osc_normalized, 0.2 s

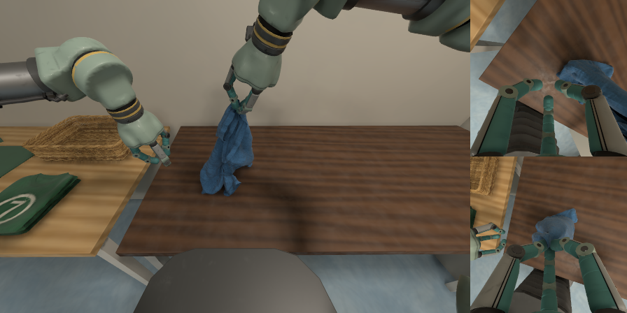R 488 -9 1137, 40 28 -87, -24 -89 -40, 1, tips 0 -8 146, 10 5 143, -4 4 147. L 450 209 1000, 20 -9 -98, 94 -26 22, 24, tips 0 20 147, 18 -10 147, -17 -10 147. Base. Head 0 40. Camera 110 1 1293, 76 0 -65, 0 -100 0

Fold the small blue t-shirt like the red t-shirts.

[0.002, -0.007, 0.241, 0.063, -0.101, 0.006, 0.43, 0.000, 0.000, 0.000, 0.000, 0.000, 0.000, 0.000, 0.000, 0.000, 0.000, 0.000, 0.000, 0.000, 0.000, 0.000, 0.66, 0.000, 0.000, 0.000, 0.000, 0.000, 0.000, 0.000, 0.000, 0.000, 0.000, 0.000, 0.000, 0.000, 0.000]
